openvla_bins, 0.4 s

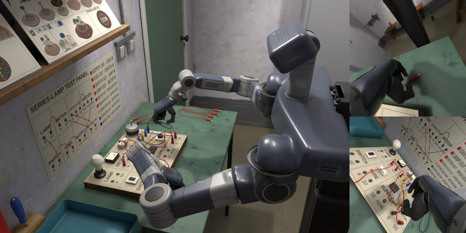R -48 36 1382, 5 87 49, -100 9 -5, 10, tips 17 29 106, 18 65 108, 6 44 74, -10 40 66, -21 39 59. L -5 310 1172, 5 87 49, -99 9 -5, 10, tips 18 -29 106, 18 -65 108, 6 -43 74, -10 -41 66, -22 -39 59. Base. Camera 874, -5 -87 -50

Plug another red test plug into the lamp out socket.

128 128 128 128 128 128 28 128 128 128 128 128 128 128 128 128 128 128 128 128 128 128 134 140 134 128 123 125 26 128 128 128 128 128 128 128 128 128 128 128 128 128 128 128 128 128 128
